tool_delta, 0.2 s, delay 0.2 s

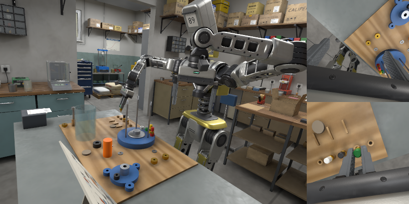R -182 349 1118, -30 94 -17, -49 0 87, 14. L 144 150 571, 0 100 0, -95 0 30, 110. Base. Camera 1301, 2 26 96, 100 -9 0

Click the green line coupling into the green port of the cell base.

R487413487502500495486 L500500500 B500500500
